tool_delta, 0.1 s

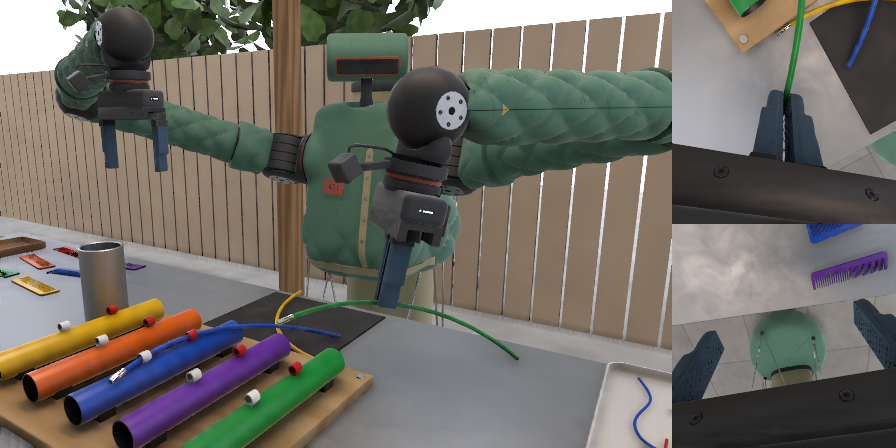R -345 74 885, 0 100 0, -88 0 47, 110. L 57 194 549, -20 98 -4, -19 0 98, 4. Camera 1127, 0 20 98, 100 0 0

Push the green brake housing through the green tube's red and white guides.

R500500500500500500500 L499498510504500481496
